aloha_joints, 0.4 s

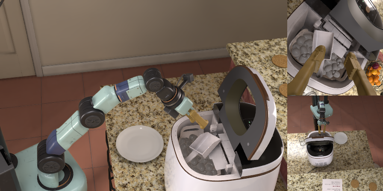R joints 24 31 38 -5 71 -26, 472 -204 1335, 54 -33 -77, -7 -93 35, 37. Torso joints 878. Camera -180 -821 2282, 42 59 -69, 82 -57 1
[0.422, 0.549, 0.665, -0.082, 1.242, -0.457, 0.37, 0.878]

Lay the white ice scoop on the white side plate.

[0.450, 0.599, 0.603, -0.115, 1.452, -0.578, 0.37, 0.878]
